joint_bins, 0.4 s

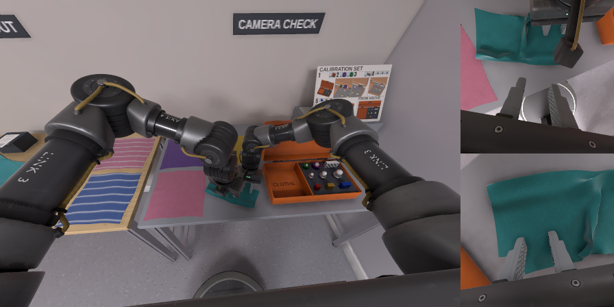R joints 88 11 -122 82 -58 12 1, 508 -118 15, -16 5 -99, 31 95 0, 32. L joints 98 -2 -106 112 -70 -11 167, 427 -32 146, 19 -13 -97, -58 -81 0, 33. Torso joints 814. Base. Head -5 46. Camera 130 -7 661, 69 -6 -72, -9 -100 0

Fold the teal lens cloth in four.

133 129 130 132 125 130 130 75 125 129 126 122 130 127 121 77 128 128 128 128 128 128
